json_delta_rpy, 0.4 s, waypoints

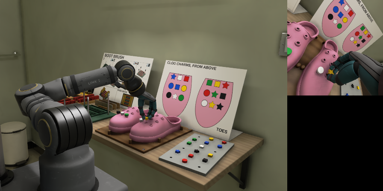R 481 128 93, -1 0 -100, 96 -26 0, 10, tips 13 27 105, 20 50 105, 6 48 105. Base. Camera -238 -530 420, 71 67 -24, 69 -72 3

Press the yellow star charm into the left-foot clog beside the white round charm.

{"arm": {"position": {"x": -0.1, "y": -0.6, "z": -11.9}, "rotation": {"roll": 0.0, "pitch": -0.3, "yaw": 0.3}, "grip": 0.00, "thumb": {"thumb_x": 0.7, "thumb_y": 9.3, "thumb_z": -2.7}, "index": {"index_x": -0.7, "index_y": -3.7, "index_z": -1.2}, "middle": {"middle_x": -0.3, "middle_y": -4.2, "middle_z": -1.8}}, "base": {"forward": 0.3, "left": -0.4, "turn_left": 0.0}}
